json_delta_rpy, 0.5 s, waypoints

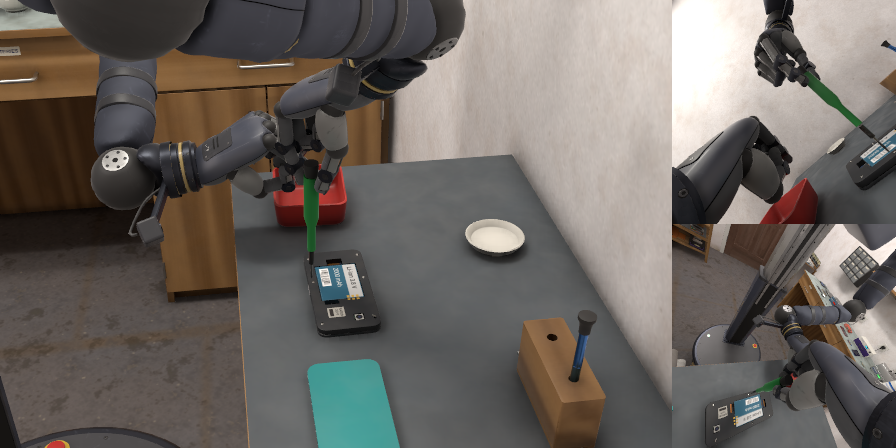R 430 -93 1026, -1 5 -100, -89 46 4, 1, tips 16 37 125, 15 61 125, 7 45 63, -10 43 56, -22 42 51. L 419 21 961, 83 26 -49, -51 2 -86, 0, tips 21 -44 81, 17 -48 124, 6 -44 74, -10 -40 66, -23 -38 60. Base. Camera 509 -868 1489, -6 83 -56, 100 7 -1

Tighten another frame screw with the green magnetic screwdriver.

{"right": {"position": {"x": 0.0, "y": 2.7, "z": 0.3}, "rotation": {"roll": -0.7, "pitch": -0.1, "yaw": 45.3}, "grip": 0.00, "thumb": {"thumb_x": 1.9, "thumb_y": 18.2, "thumb_z": -6.3}, "index": {"index_x": 2.8, "index_y": -18.8, "index_z": -6.9}, "middle": {"middle_x": 0.0, "middle_y": 0.1, "middle_z": 0.0}, "ring": {"ring_x": -0.2, "ring_y": -0.6, "ring_z": -0.4}, "little": {"little_x": 0.6, "little_y": -0.7, "little_z": 0.6}}, "left": {"position": {"x": -0.4, "y": 0.0, "z": 0.2}, "thumb": {"thumb_x": -0.1, "thumb_y": 0.1, "thumb_z": -0.1}, "index": {"index_x": -0.4, "index_y": 0.2, "index_z": 0.6}, "middle": {"middle_x": -0.1, "middle_y": -0.2, "middle_z": 0.7}, "ring": {"ring_x": 0.3, "ring_y": 0.1, "ring_z": -0.3}, "little": {"little_x": 0.0, "little_y": 0.0, "little_z": -0.1}}, "base": {"forward": 0.2, "left": -0.1, "turn_left": 0.0}}
